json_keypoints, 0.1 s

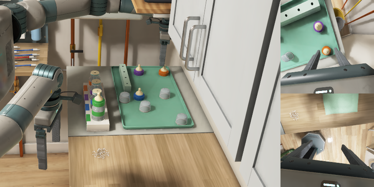R 375 -280 183, 0 0 -100, 0 -100 0, 128. L 662 670 76, 0 -1 -100, -8 100 0, 62. Base. Camera 716 -1343 1052, -6 86 -51, 99 12 8
{"right": {"points": [375.1, -280.5, 303.5, 374.9, -206.5, 183.5, 374.8, -354.5, 183.5]}, "left": {"points": [661.6, 670.2, 196.0, 658.4, 710.4, 75.8, 664.7, 628.9, 76.2]}, "base": [0.0, 0.0, 0.000]}

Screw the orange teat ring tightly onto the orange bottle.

{"left": {"points": [671.9, 665.9, 188.5, 668.8, 706.1, 68.3, 675.1, 624.5, 68.8]}, "base": [-0.1, -0.2, 0.000]}
